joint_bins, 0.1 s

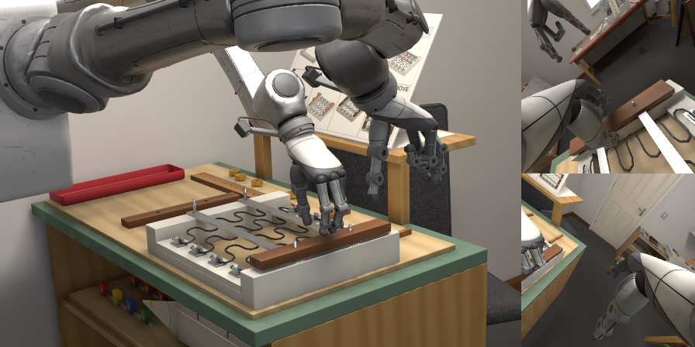R joints 54 103 -60 122 -108 48 -133, 505 -397 235, 0 0 -100, 100 -1 0, 104, tips 9 -10 133, 26 112 135, 7 113 135, -11 43 72. L joints 104 19 -125 92 2 6 98, 518 -181 118, 1 -1 -100, 1 100 -1, 42, tips 14 -21 134, 26 -80 135, 7 -79 135, -11 -43 71. Torso joints 750. Base. Camera -353 -1279 592, 55 79 -26, 81 -58 -5

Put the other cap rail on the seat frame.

128 128 128 128 128 128 128 255 128 128 128 128 128 128 128 128 128 128 128 128 126 138 127 135 124 128 124 103 128 128 128 128 128 128 128 128 128 128 128 128 128 128 128 128
